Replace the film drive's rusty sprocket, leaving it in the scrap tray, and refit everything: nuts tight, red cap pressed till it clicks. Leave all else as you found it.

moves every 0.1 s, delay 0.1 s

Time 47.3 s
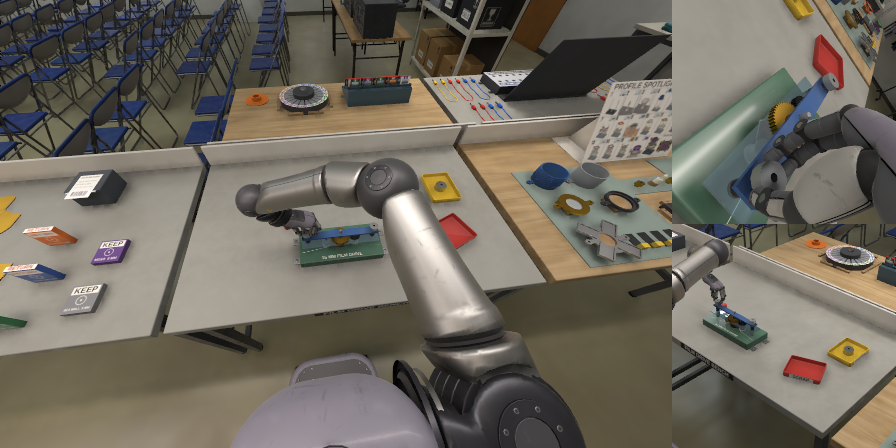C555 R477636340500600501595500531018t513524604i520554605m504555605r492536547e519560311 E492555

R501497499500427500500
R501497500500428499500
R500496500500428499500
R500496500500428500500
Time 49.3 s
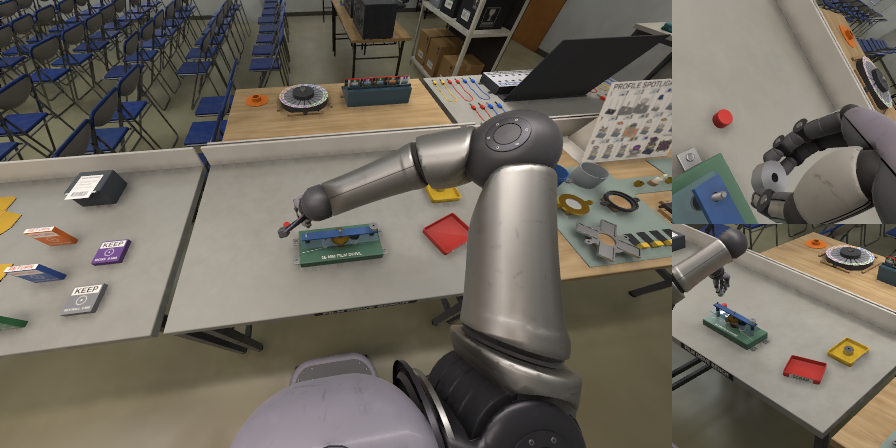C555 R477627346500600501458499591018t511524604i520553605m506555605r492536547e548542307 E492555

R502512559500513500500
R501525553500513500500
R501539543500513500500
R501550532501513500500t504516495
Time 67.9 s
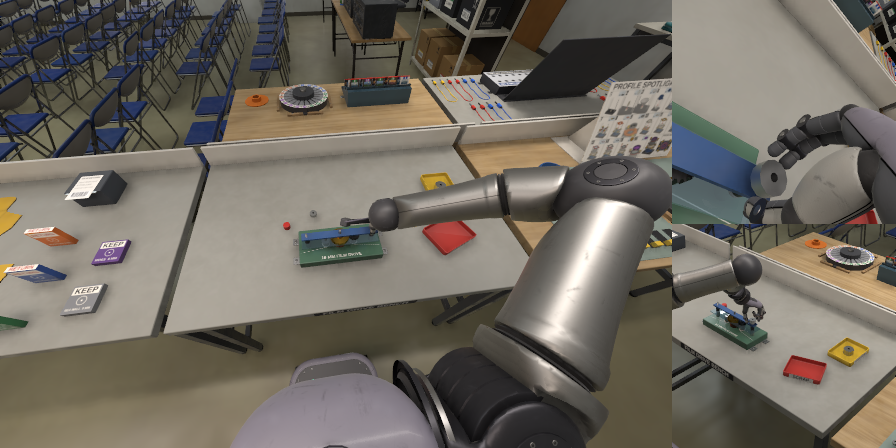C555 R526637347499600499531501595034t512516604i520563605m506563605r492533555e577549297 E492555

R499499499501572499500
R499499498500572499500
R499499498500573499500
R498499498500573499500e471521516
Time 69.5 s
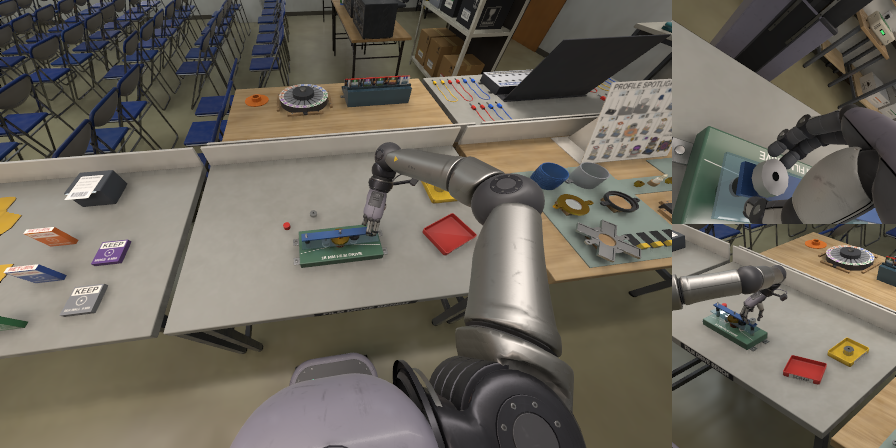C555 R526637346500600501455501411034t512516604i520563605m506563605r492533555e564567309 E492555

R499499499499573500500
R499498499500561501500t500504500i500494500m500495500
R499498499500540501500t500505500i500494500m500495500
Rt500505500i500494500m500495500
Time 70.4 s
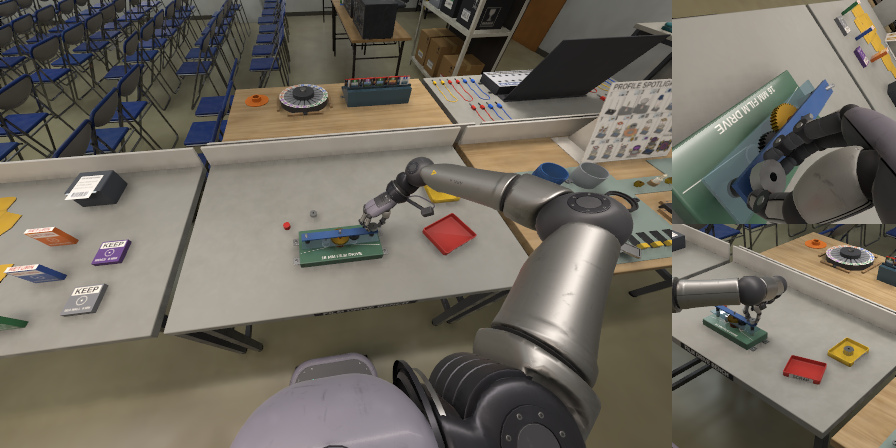C555 R526637347500600500403500476020t513523604i520554606m505555605r492534555e583564297 E492555

R499499500500496500500
R499500500500477500500t501517495i498489497m500491497r500500498
R499499500500455500500r500500498
R499499500500438500500m500492497r500500498
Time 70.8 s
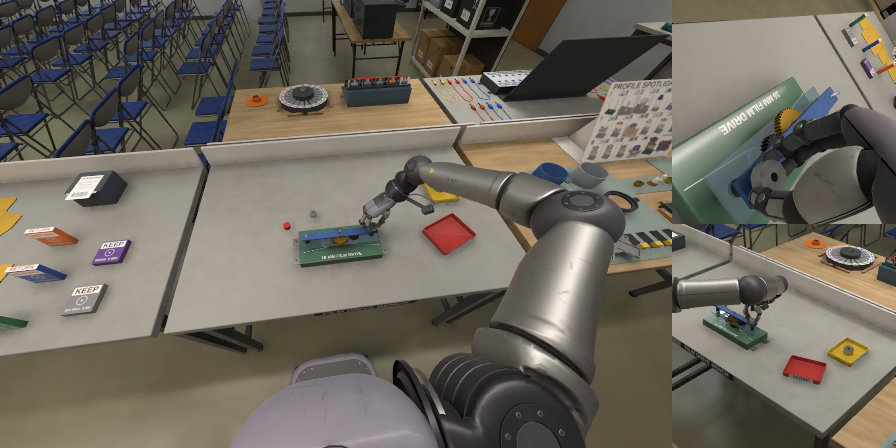C555 R526637347500600500407500464018t513524604i520554606m505554605r492534552e582565298 E492555

R499499500500430500500r500500498
R499499500500427500500
R499499499500426500500t500516495i498489496r500500498
R499499499500426500500
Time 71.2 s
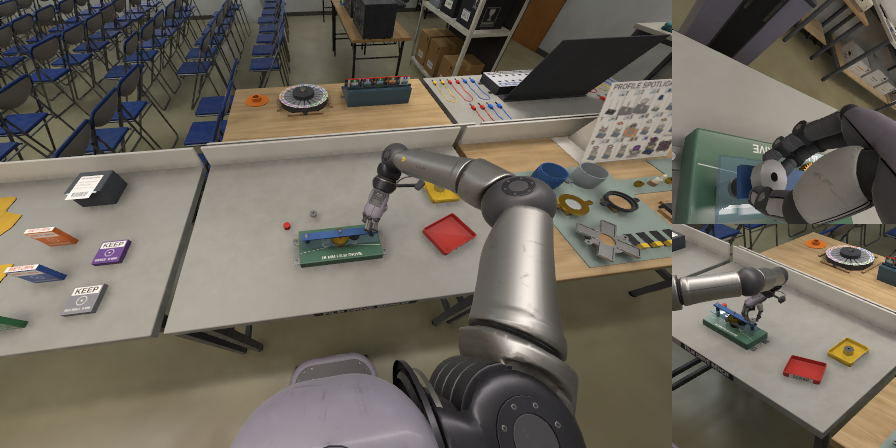C555 R526636347500600501458500409018t513524604i520554606m505554605r492534550e567567308 E492555

R499499499499426499500
R499499500499426499500r500501499
R499499499500426499500
R499499499500427499500
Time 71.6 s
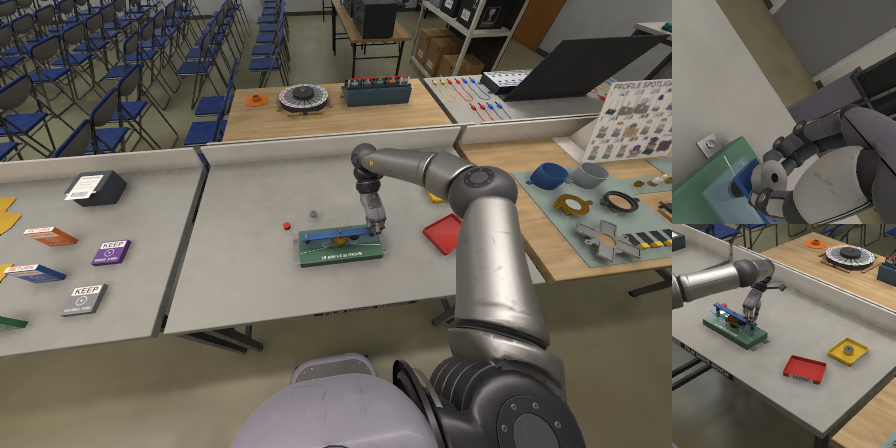C555 R526637346499600500539500408018t513524604i520553606m505554605r492534548e555566312 E492555

R499499499500427500500
R499499499500427500500r499501499
R499499499500427500500
R499499499500427499500
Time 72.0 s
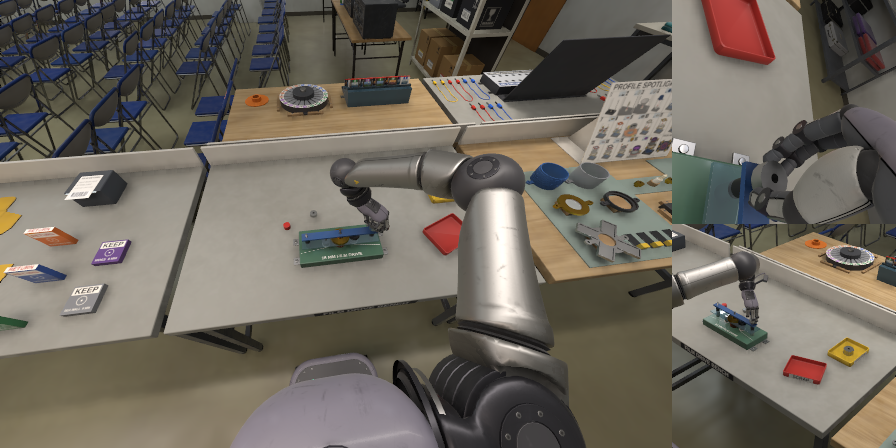C555 R526637347499600500594501466018t513523604i520553605m505554605r492535548e554560312 E492555

R499499499500428499500e526482487
R500499499500428500500
R500499499500428500500
R500499499500427500500
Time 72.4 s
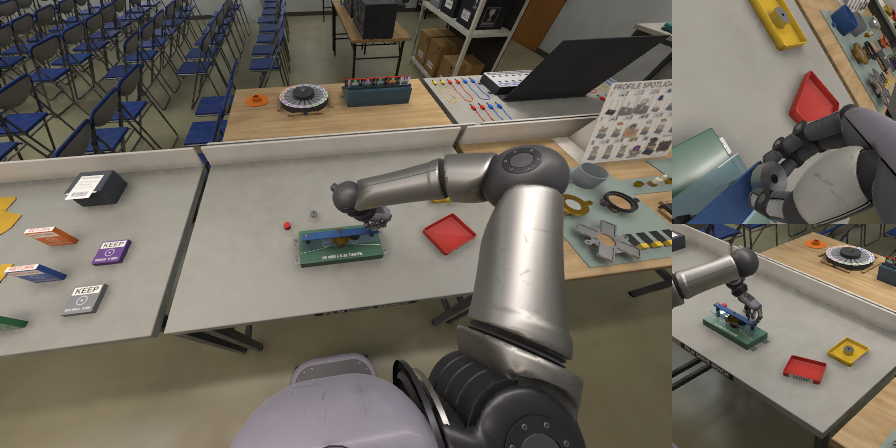C555 R526637347499600500589501546018t513523604i520552605m505554605r491535547e561554308 E492555

R500499499500427500500
R500499499500427500500e549499466
R500499499500428500500
R500499499501427500500t499518494i499491497r500501500
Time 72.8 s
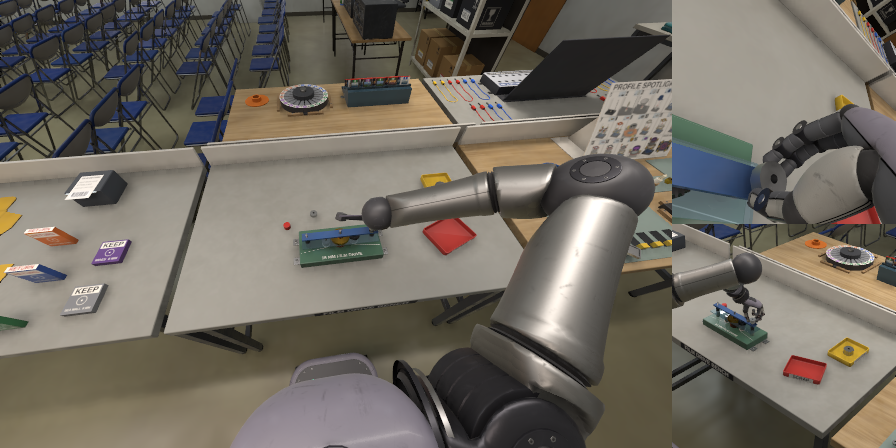C555 R526636347500600499527501596018t513523604i520552605m505553605r491535547e575550299 E492555

R500499498501431500500t499514496i499493498m500495498
R500499499501451501500t500505499i500498499m500498499r501500500e512493484
R501499500501474501500t501498500i499500500m500500499r500499500
Rt501497500i499501500m500501500
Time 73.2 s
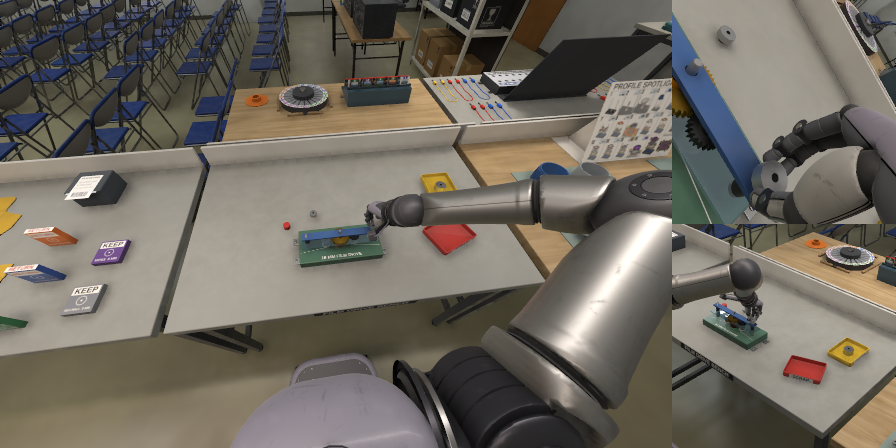C555 R526636346500600499459501591019t512523604i520554606m505555605r491536547e585548290 E492555

Rt500496500i499502500m500502500
R500499500t500496500i500503500m500504500
R500499500500500500500t500494500i500508499m500507500r500499504
Rt500496500i500508499r501498505
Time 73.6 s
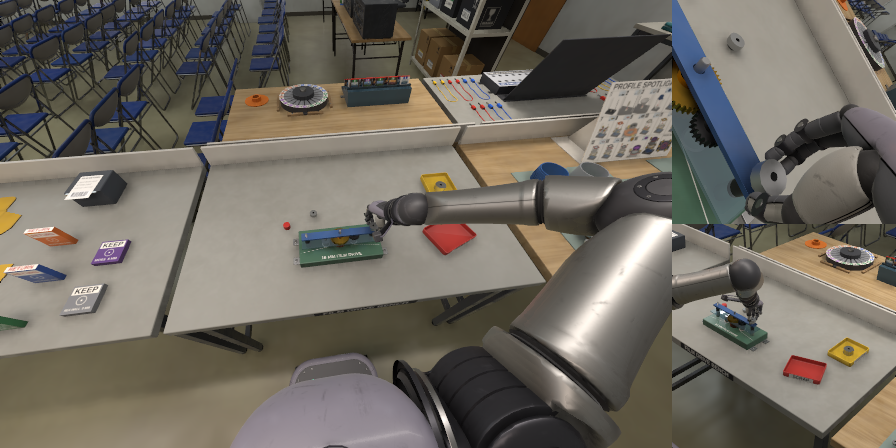C555 R526636346500600500455500589026t513519604i520557606m505558605r491535547e585548289 E492555

Rt500498500i500505500r501498505
Rm500501500r500500505
R499500499500512500500
R499500499500534499500i500499500
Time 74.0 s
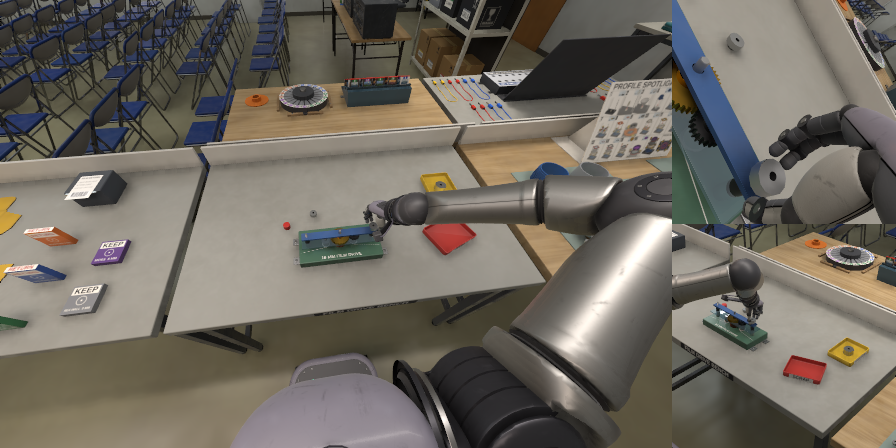C555 R526636347500600500455500589035t513516604i520563605m505563605r492533554e585548289 E492555

R499499500500554499500r500500501
R498498500501566500500
R498498501502571500500
R498498500502572500500
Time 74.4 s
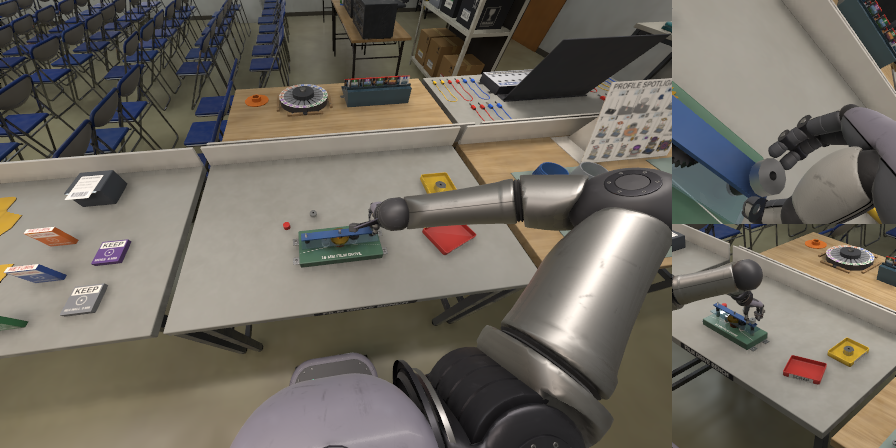C555 R526636347500600498511502599035t513516604i520563605m505563605r491534555e582551294 E492555

R499499499501573499500e453506533
R499499499501573499500
R499499498500572499500
R499499498500572499500
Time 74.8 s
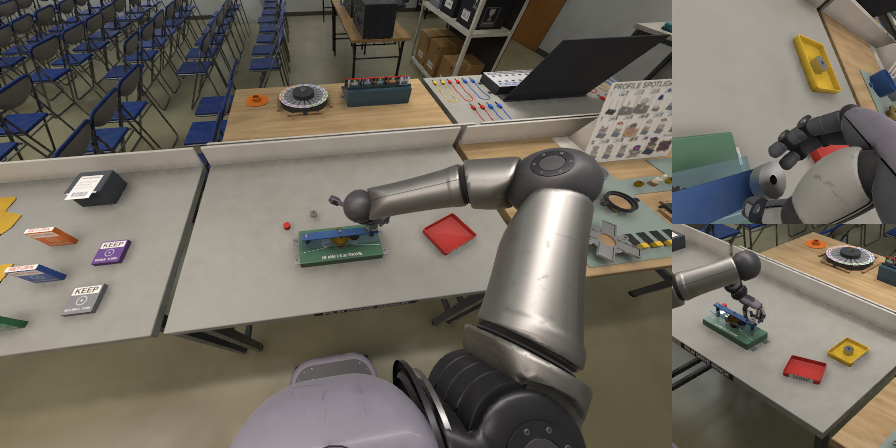C555 R526636347499600500580501559035t513516604i520563605m505563605r491534555e567552305 E492555

R498499498500572499500
R498499498500573499500
R498499498500572499500
R499499498500572500500
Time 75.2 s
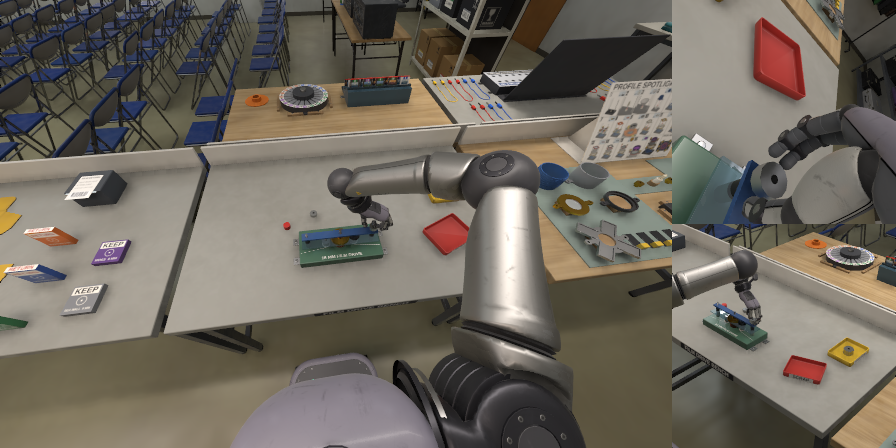C555 R526636347500600500598500481035t513516604i520563605m505563605r491534555e556558310 E492555

R499499499500572500500
R499499499500572500500
R499499499500573500500
R500499499500573500500
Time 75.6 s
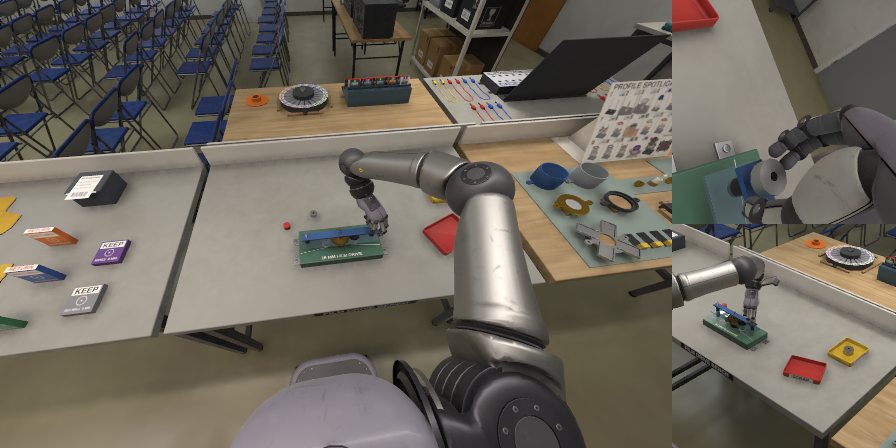C555 R526636346500600500554500416035t513516604i520563605m505563605r491534555e553564312 E492555

R500499499500573500500
R500499499500572500500
R499499499500572500500
R499498499500572500500
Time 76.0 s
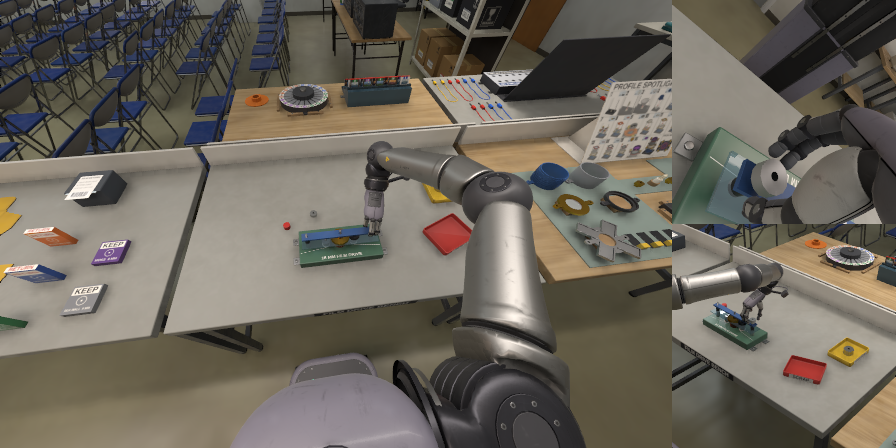C555 R526637346500600501475501403035t513516604i520563605m505563605r491534555e561567310 E492555

R499498499500573500500t500505500i500495500m500495500
R499498499499573501500
R499498499499561501500i500495500m500495500e543497468
R499498498499539501500t500504500i500495500m500495500
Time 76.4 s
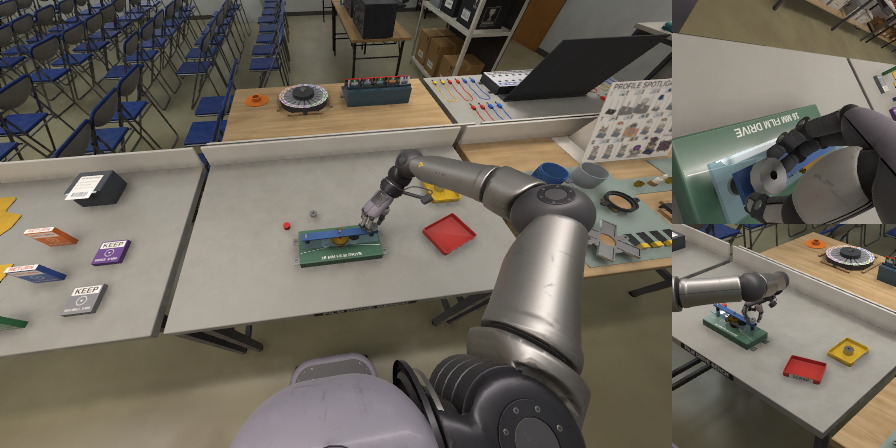C555 R526636347501600501412501452027t513520604i520558605m505559605r491534555e576566302 E492555

R498499499500519501500t500504500i500495500m500495500
Ri500495500m500495500
Rt499500500i500499500m500499500
Rt500507498i500497499m500498499
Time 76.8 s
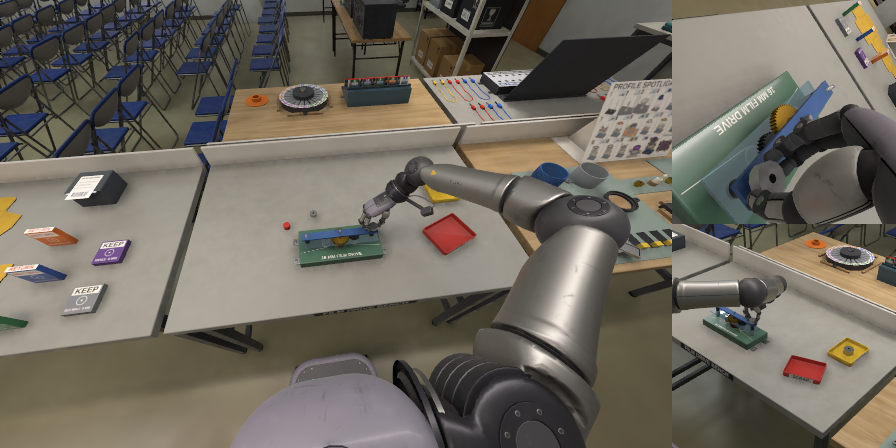C555 R526636347500600500403500475021t513521605i520554606m505555606r491534555e583565297 E492555

Rt501514496i499494498m500495497r500500498
Rt501518494i499492497m500492496
Rt501516495r500500497
Rt501516495i499491497
R499499500500488500500m499492497r500500498
R499499500500466499500r500500498
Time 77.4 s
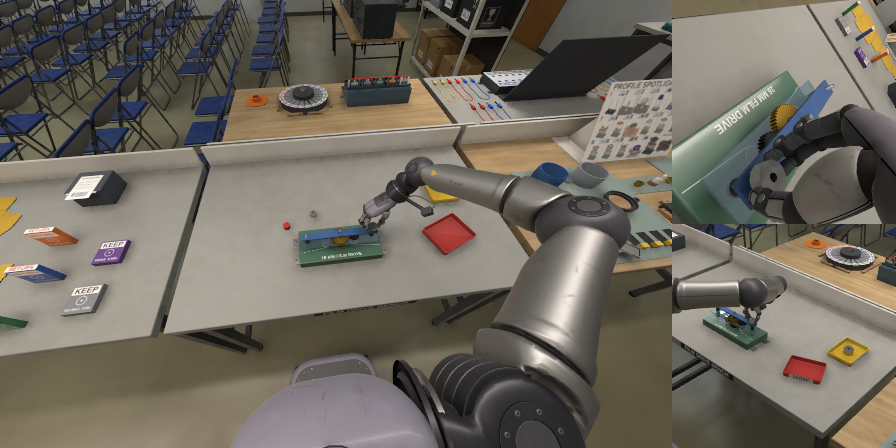C555 R526636347500600500403500475018t513523604i520554605m506554605r491534552e583566297 E492555

R499499500500445499500
R499499500500433500500r500500498
R499498499499428500500
R499498499499427500500r500501498
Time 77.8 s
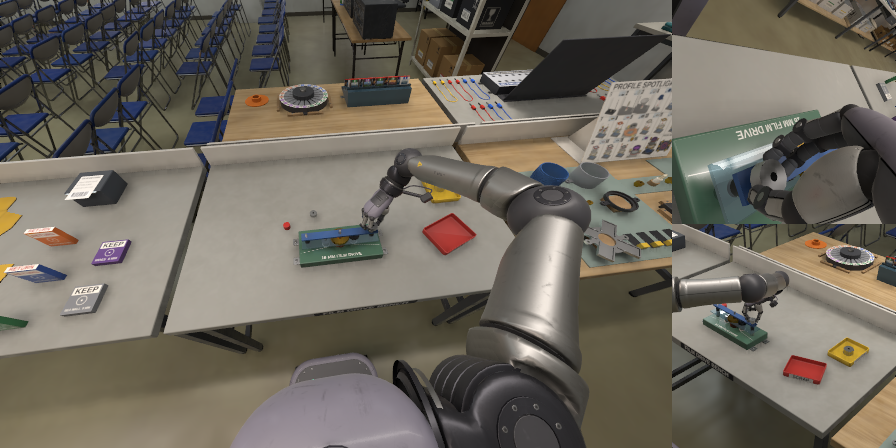C555 R526636347501600501426501433017t514524604i521554605m505554605r491534550e574567304 E492555

R499498499499427500500
R499498499499427500500
R499498499500427499500t499515495r500501498
R499498500500426499500
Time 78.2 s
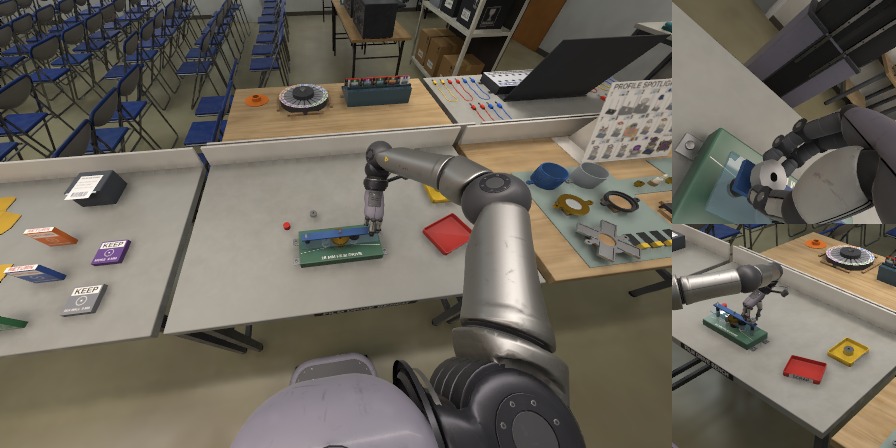C555 R526636346499600500498500400017t515524604i521553605m504554605r491535549e559568311 E492555

R499498499500426499500
R499497499500427499500
R499497499500427499500
R499497499500427499500
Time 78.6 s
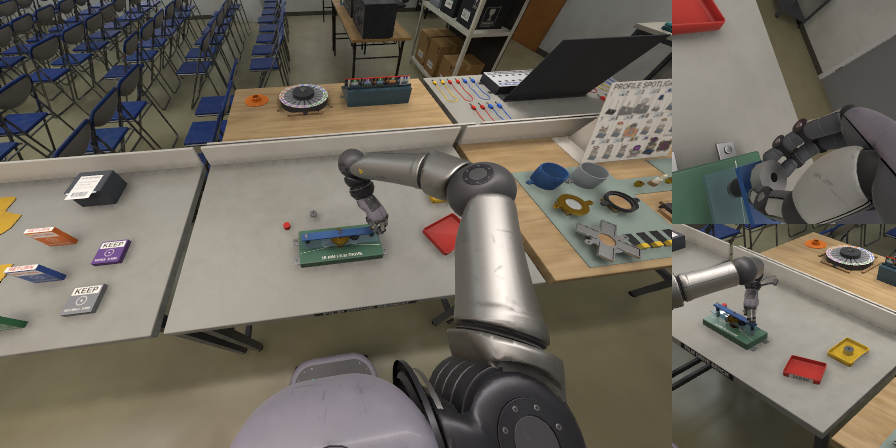C555 R526636346500600500573501431017t514524604i521553605m504554605r491536547e554563312 E492555

R499497499500427499500
R499497499500427500500
R499497499500428500500
R499497499500428500500e536485481
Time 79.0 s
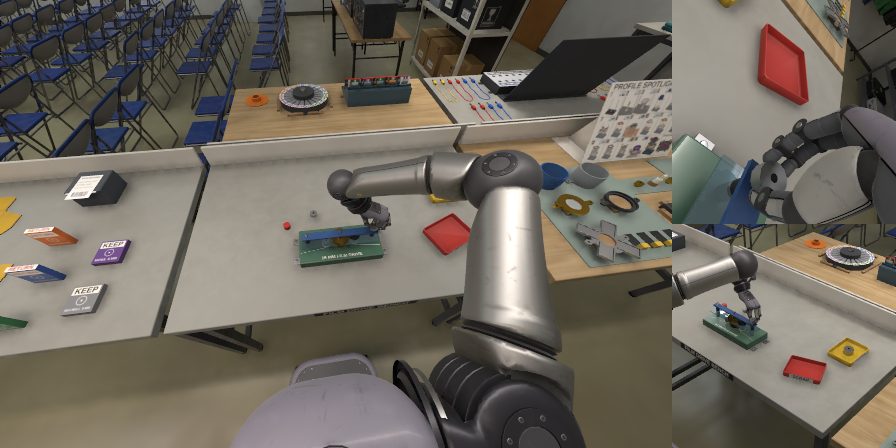C555 R526636347500600500600500507017t514524604i521553605m504554605r491536547e558556310 E492555

R499497499500428499500
R499497499500427499500
R499497499500427499500
R499497499500427500500e551502463
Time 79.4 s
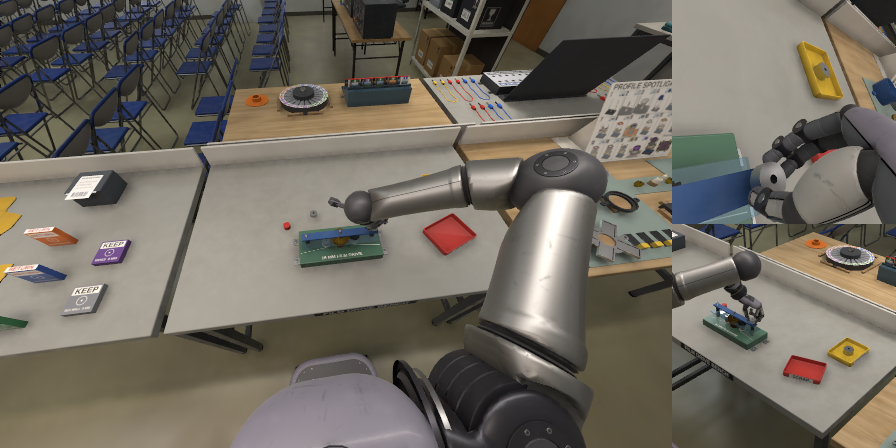C555 R526636347500600500563500578017t514523604i520552605m504554605r491536547e570552303 E492555

R500497499500427500500
R500498498500427500500t499517495i498493498m501493497r500501500
R500497499501440501500
R500497500502462501500
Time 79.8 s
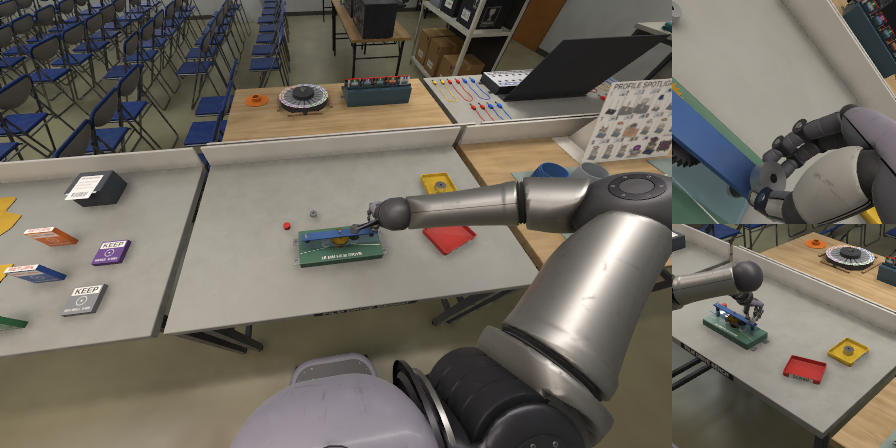C555 R526636346501600499486502599017t513524604i520553605m505554605r491536547e584551292 E492555

hold
hold
hold
hold
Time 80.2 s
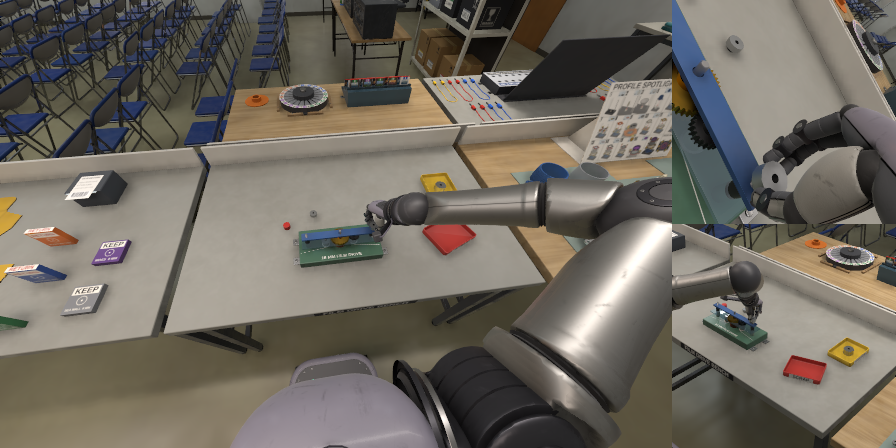C555 R526635346500600501454500589017t512524604i520553605m506555605r491536547e587550289 E492555

R500494500t502516495
R499487500500500500500
R499479500e500487492
R498476503500501500500e498485493
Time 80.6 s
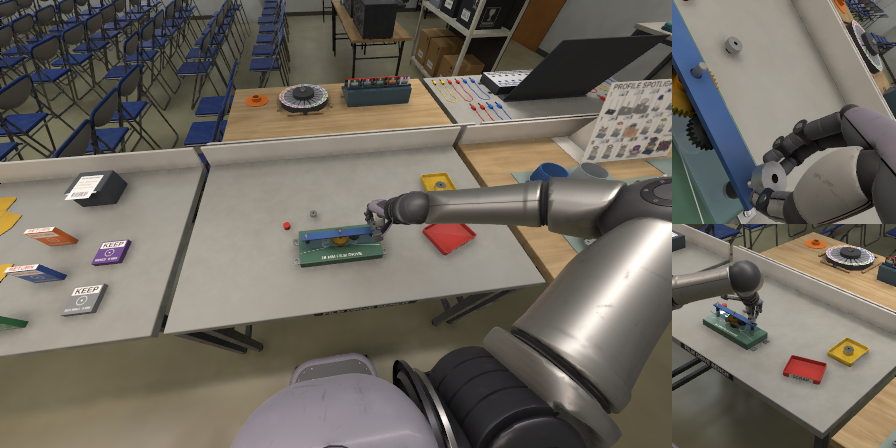C555 R526634347500600500454500589017t512524604i520553605m506555605r491536547e587548288 E492555

R493479518499506500500e487486506
R487485536499513500500
R482492551500518500500
R479499557500520500500
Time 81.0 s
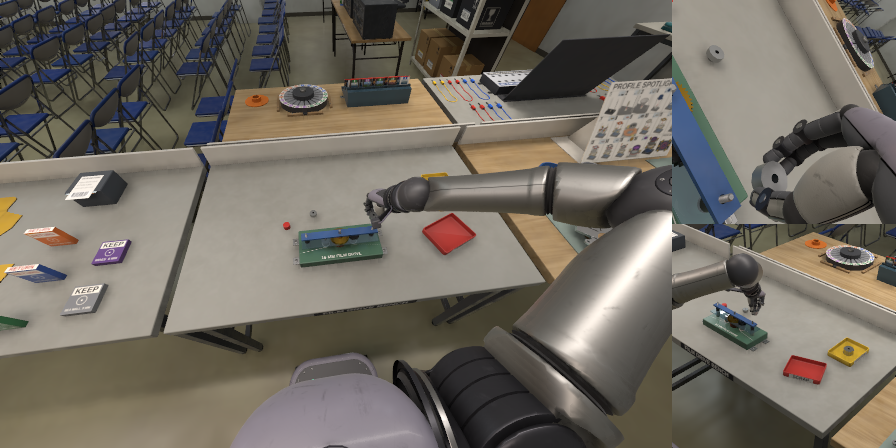C555 R524627352500600500459500591017t512524604i520553605m506555605r491536547e583544290 E492555

R478510556501521500500
R479522552501522500500
R483536543501522500500
R487548533501522500500
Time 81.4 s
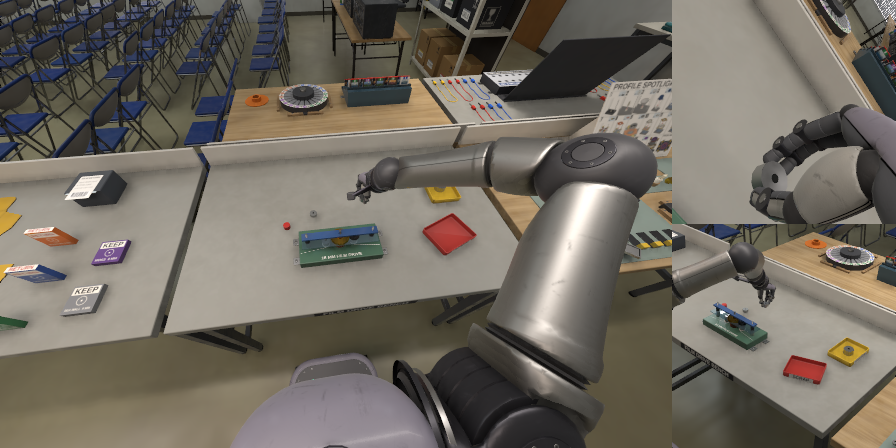C555 R518630370500600500481501598017t512524604i520553605m506555605r491536547e567545302 E492555

R492556522501521500500t503516495m499491497
R494558514501520500500
R497553507501518500500
R498544503501515500500
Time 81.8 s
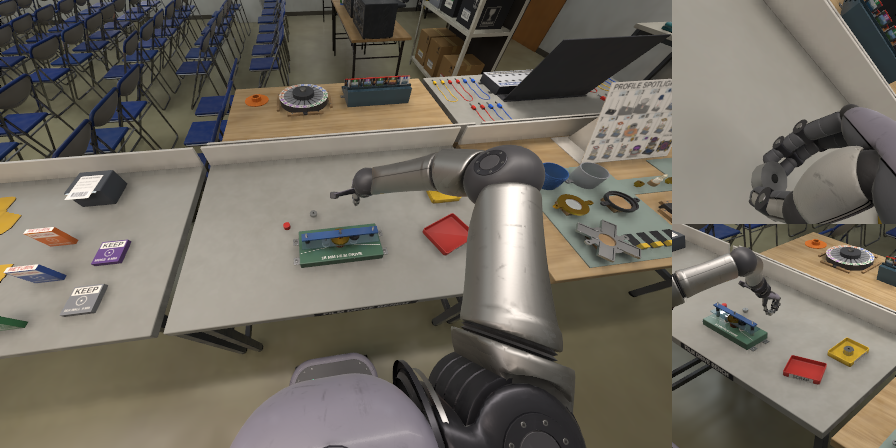C555 R515646379500600499505500600017t513524604i520553605m505554605r491536547e554557311 E492555

R499528500
Rt501512497i499494498m500494498
R500504499500502500500t500504499i500498499m500498499
Rt500499500i500501500m500501500
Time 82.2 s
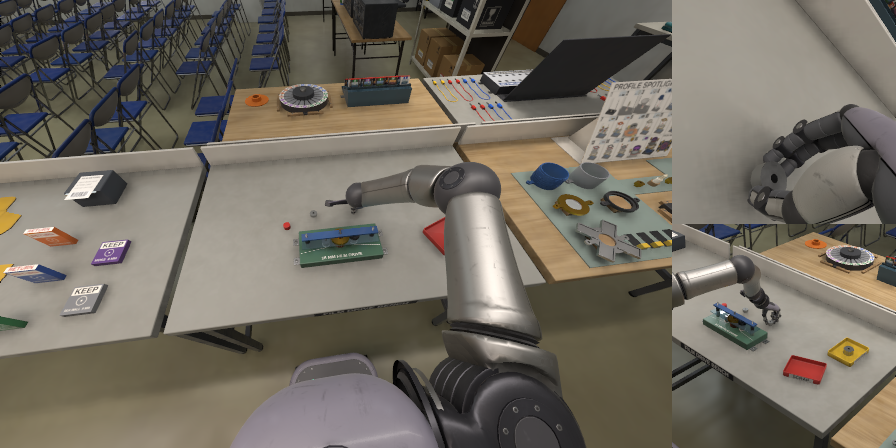C555 R514658380500600500518500598017t514524604i520553605m505554605r491536547e549565313 E492555

Rt500498500i500502500m500502500
Rt500497500i500504500m500503500
Rt500496500i500505500m500504500
Rt500495500i500507500m500506500r500499504
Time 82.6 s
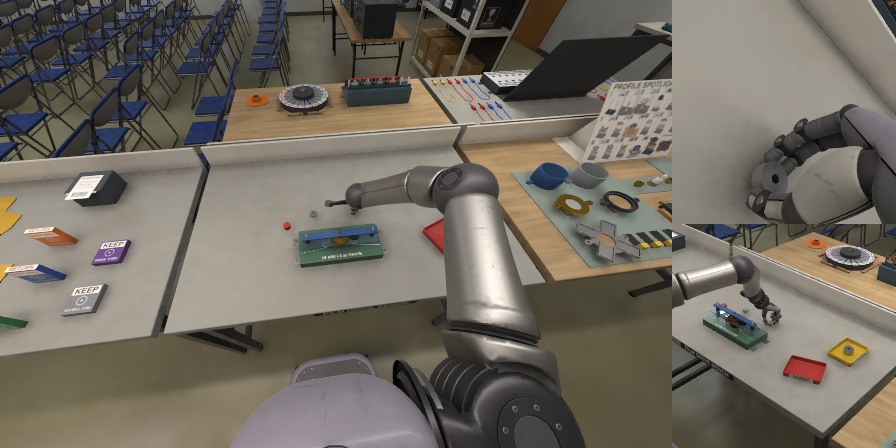C555 R515658380500600500519500598022t514521604i520555605m505556605r491536547e549566313 E492555

Rt499496500r500497505
Rt499498500r500498505
Rr500499504
Rm501500500r500500504
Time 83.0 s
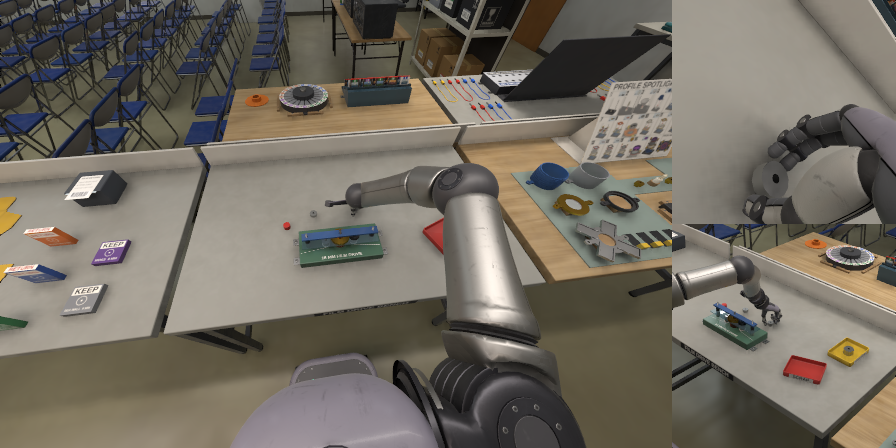C555 R515658380500600500519500598033t513517604i520562605m505562605r491534551e549566313 E492555

hold
hold
R499490499t500498500i500502500m500502500e504496499
R499479499e508489497
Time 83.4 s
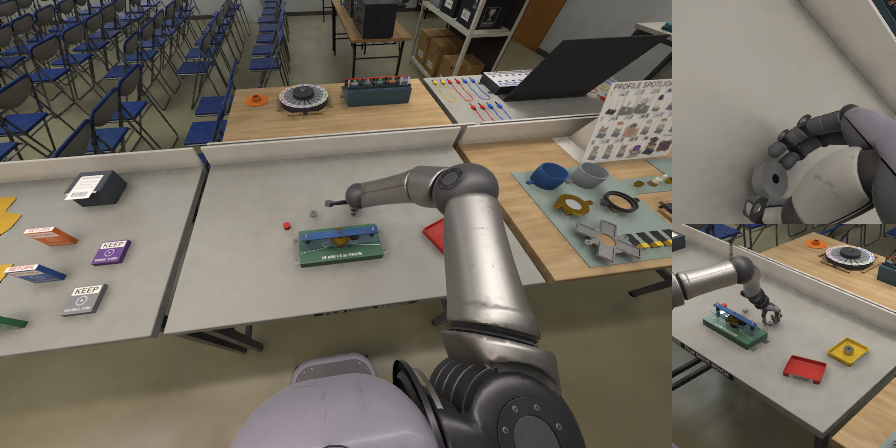C555 R515658380500600500519500598033t513517604i520562605m506562605r491534555e549566313 E492555

R499463498500497500500i500501500
R498449497500494500500
R498439494500492500500
R495435489500491499500
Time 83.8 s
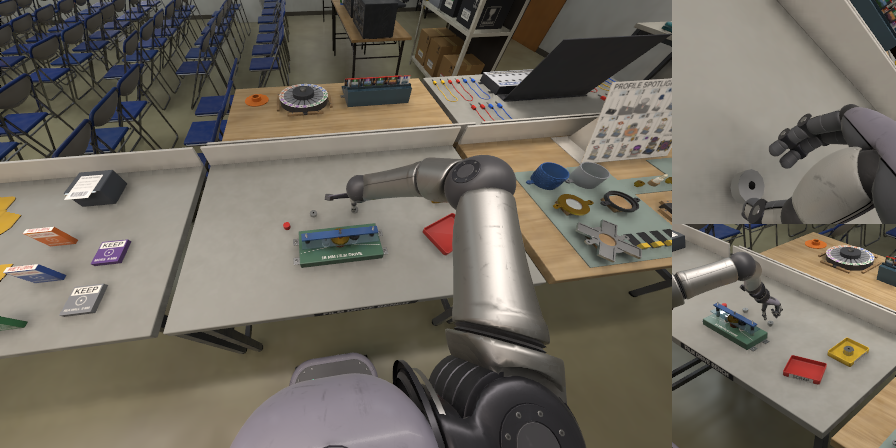C555 R514649380500600500516500599036t513515604i520564605m505564605r491534555e552559312 E492555

R490445474500490499500
R484460459500490499500
R479478445500490500500e518476483
R477490438500490500500
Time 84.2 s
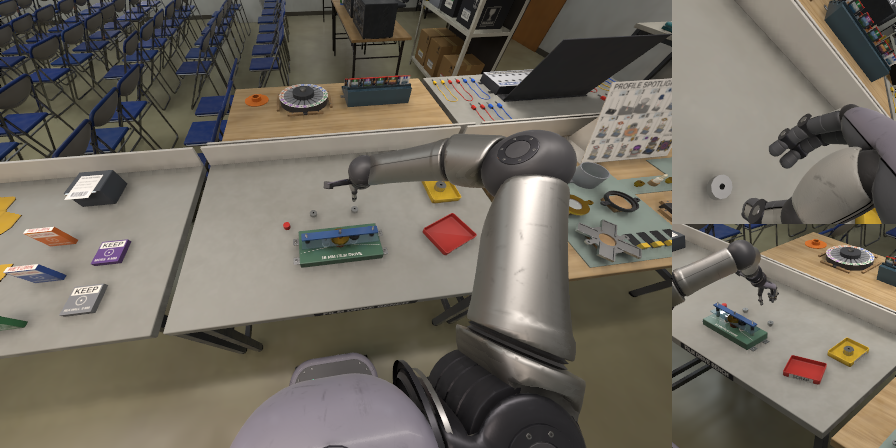C555 R512631373500600500506500600037t513515604i520564605m505564605r491534555e558547306 E492555

R475497434500490500500
R475502435500490500500
R480516447500491500500
R485531462500492500500
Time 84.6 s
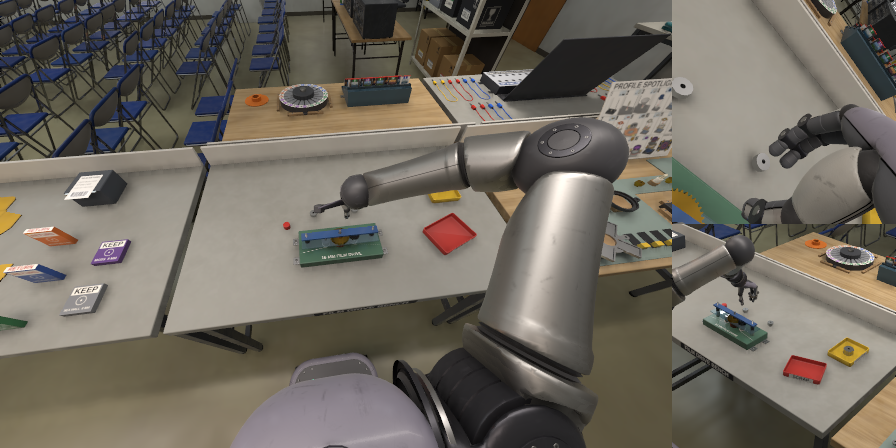C555 R504628353500600501494499600037t513515604i520564605m505564605r491534555e562541302 E492555

R492536479499494500500e495523513
R496532490
R498520496
hold
